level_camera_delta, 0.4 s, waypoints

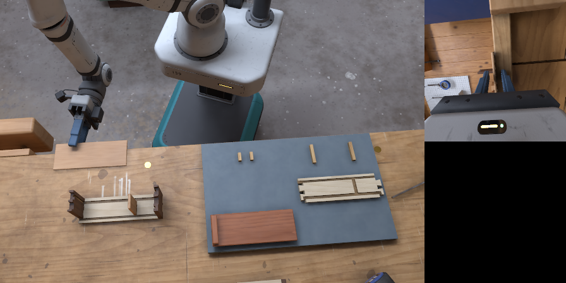R -362 867 376, -12 0 -99, 0 100 0, 27. Camera 869, 0 91 41, 100 0 0

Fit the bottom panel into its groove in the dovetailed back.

R500500498500500500473
